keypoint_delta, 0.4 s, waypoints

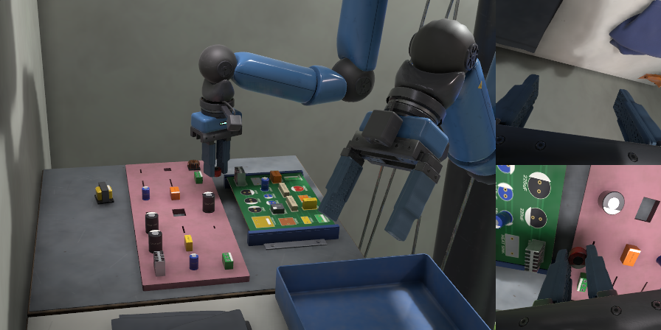R -47 625 1379, 0 100 0, -81 -1 -58, 22. L 143 386 729, -43 73 -53, 60 -20 -77, 94. Base. Camera 700, 1 41 91, 100 -3 0

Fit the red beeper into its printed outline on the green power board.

R591489507474500513527500488 L501500500499500500499499500
